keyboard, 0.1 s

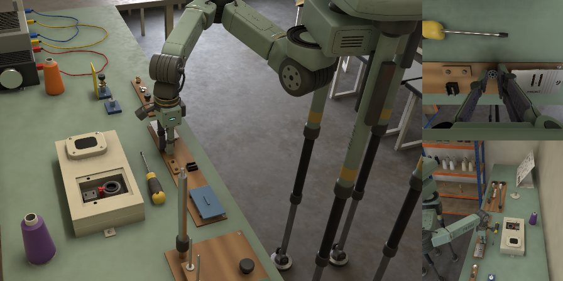R -90 798 998, 0 100 0, -38 0 93, 19. Base. Camera 1626, 2 61 79, 100 -4 0

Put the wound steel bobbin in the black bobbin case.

> r4 x6
